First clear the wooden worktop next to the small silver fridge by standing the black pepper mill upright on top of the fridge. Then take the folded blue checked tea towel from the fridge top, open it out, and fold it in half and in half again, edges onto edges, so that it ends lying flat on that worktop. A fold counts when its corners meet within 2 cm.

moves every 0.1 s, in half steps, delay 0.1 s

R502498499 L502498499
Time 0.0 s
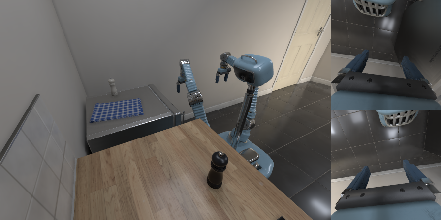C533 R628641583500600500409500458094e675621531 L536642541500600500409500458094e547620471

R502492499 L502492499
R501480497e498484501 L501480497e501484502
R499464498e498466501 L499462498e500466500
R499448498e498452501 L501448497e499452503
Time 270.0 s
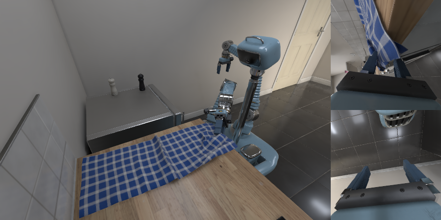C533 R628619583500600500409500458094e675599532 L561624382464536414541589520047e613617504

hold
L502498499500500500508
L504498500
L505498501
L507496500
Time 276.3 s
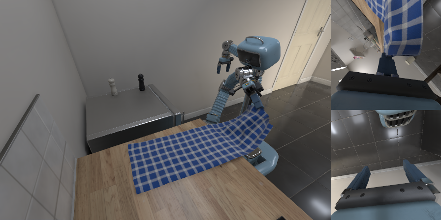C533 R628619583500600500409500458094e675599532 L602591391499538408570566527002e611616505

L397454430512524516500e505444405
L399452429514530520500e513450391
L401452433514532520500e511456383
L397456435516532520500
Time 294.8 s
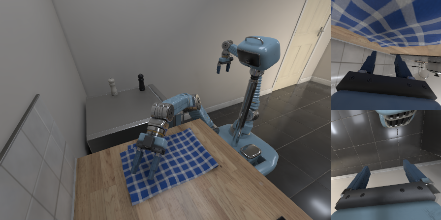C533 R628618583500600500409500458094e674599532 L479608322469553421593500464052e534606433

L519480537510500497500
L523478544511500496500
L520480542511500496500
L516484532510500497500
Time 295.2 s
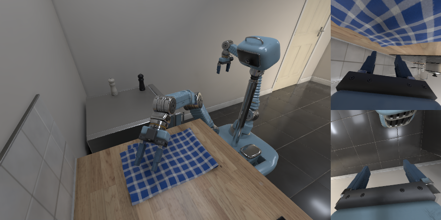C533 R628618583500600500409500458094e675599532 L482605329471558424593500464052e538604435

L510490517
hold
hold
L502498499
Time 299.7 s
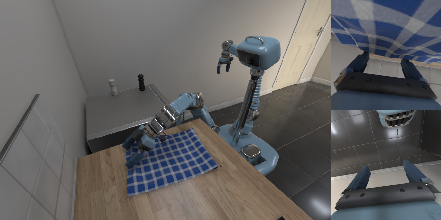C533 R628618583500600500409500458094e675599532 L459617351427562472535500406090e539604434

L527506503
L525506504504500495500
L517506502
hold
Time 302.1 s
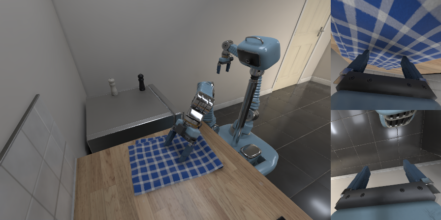C533 R628618583500600500409500458094e675599532 L506618353450579464559500419090e557595447

L561504486506474494500
L568504486506472494500
L569504488506470494500
L572504488506470494500
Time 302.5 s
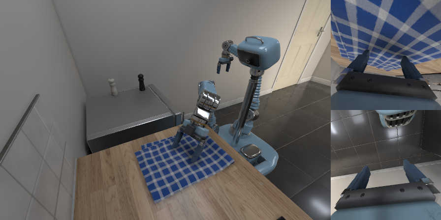C533 R628618583500600500409500458094e675599532 L517618352459581459571500430089e559594449

L570504489508472493500e508500502
L571504491509474495500
L569504492507476496500
L571504491507474496500
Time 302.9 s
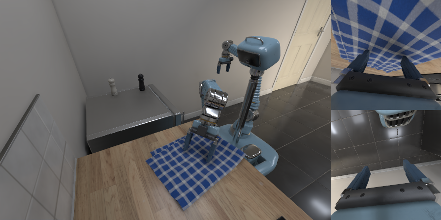C533 R628618583500600500409500458094e674599532 L530618350469584456582501443089e560594450

L569504492507476496500
L560504495507478496500e508498498
L549504497505484497500e511498498
L530504496503490498500
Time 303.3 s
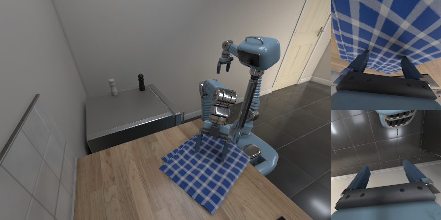C533 R628618583500600500409500458094e674599532 L542618349477586454590500456089e561594451

L514500496
L503486498
L498470497502500499492
L476452491498504501500
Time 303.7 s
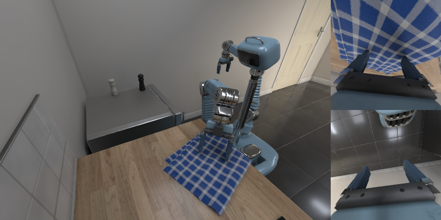C533 R628618583500600500409500458094e674599532 L545617349479587455591500458090e562594450

L453446486497510502484
L422460481493516504500
L403480476491520505486
L392494473491524508500
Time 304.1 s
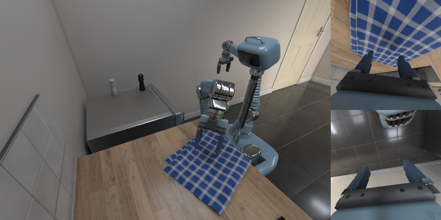C533 R628618583500600500409500458094e674599532 L534609346475585454588500452061e557596444

L392498473491524508488
L398498476491522508500
L407498480491520505496
L428496484493516504500
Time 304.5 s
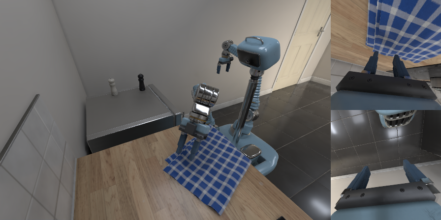C533 R628618583500600500409500458094e674599532 L514609342464581454580500439038e549599438

L451496487496512505500
L477496492498506504500
hold
L502496499
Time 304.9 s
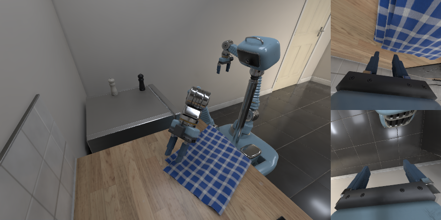C533 R628618583500600500409500458094e674599532 L505609340460579454575500434038e544602434

hold
hold
L496508486500502500500
L490518471500502500497
L486534455500504500500
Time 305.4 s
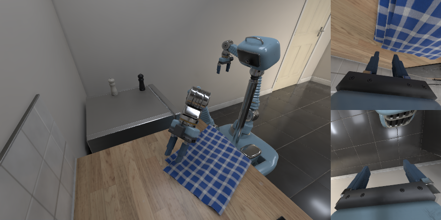C533 R628618583500600500409500458094e674599532 L505609339459579454575500434038e543602433

L486540455
L491540468
L496530486
L501516497
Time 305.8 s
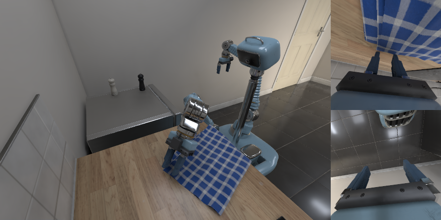C533 R628618583500600500409500458094e674599532 L502617331459579455574500432035e538606427

L503506501500500500490
L504506495502500499490
L507506492502500499492
L510506490
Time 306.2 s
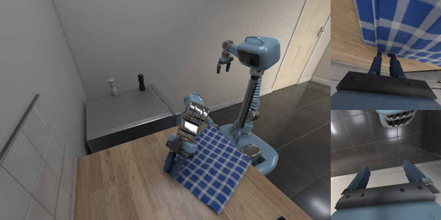C533 R628618583500600500409500458094e674599532 L502618331458579455574500432019e539606428

L508506491502500499491
L510506490
L508506491502500499495
L512506489500500500495
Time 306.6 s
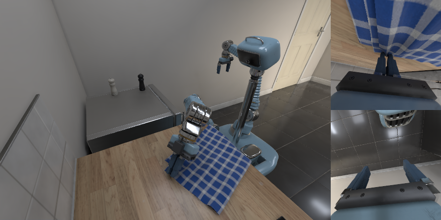C533 R628618583500600500409500458094e674599532 L503618330458579455573500432009e538607427

L510506490
L508506493502500499500
L504504495
L504494500
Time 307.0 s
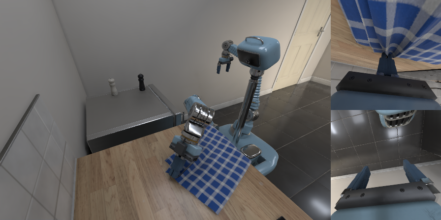C533 R628618583500600500409500458094e674599532 L505618329458578455573500432002e538607426

L505482504
L506474515502502499500
L509470523500504500500
L510476533500506500500
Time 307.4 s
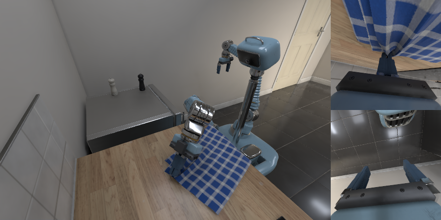C533 R628618583500600500409500458094e674599532 L505616329458579456573500432002e539608425

L510486538500508500500
L512492541500508500500
L511496540500508500500
L509504532500506500500
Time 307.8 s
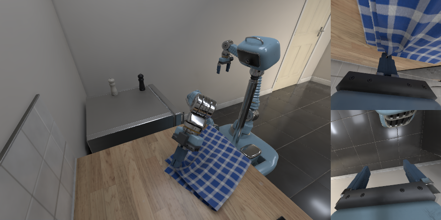C533 R628618583500600500409500458094e674599532 L507613336456579457570500428002e542603431

L508514521500506500500
L506512510
hold
hold
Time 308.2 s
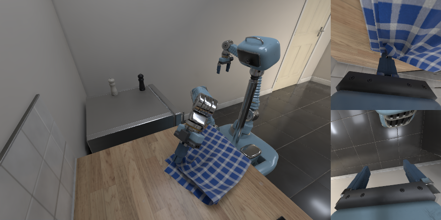C533 R628618583500600500409500458094e674599532 L508615341454579459567500426002e548599438

hold
hold
L496494486500496500500
L493492472500494500500
L489494460500492500500
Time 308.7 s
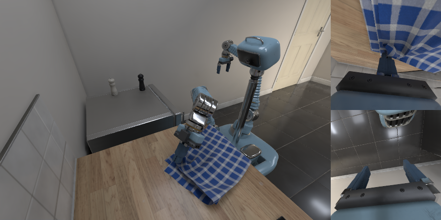C533 R628618583500600500409500458094e674599532 L508615341455579458568500426002e547600437

L488496456500490500500
L490500455499492503500
L494506457499494503500
L497512467498496501500
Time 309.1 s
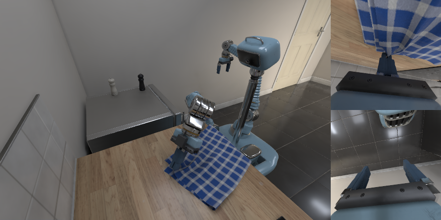C533 R628618583500600500409500458094e674599532 L506614333457579456572500430002e540606428

L497516479498496501500
L498510489
L501502497498500501511
L498498504
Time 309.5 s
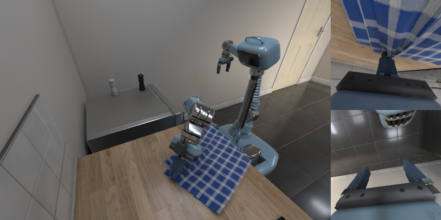C533 R628618583500600500409500458094e674599532 L505617328458578454573500432002e538608425

L493498508500500500520
L490496510
L490494510500500500514
L490492510
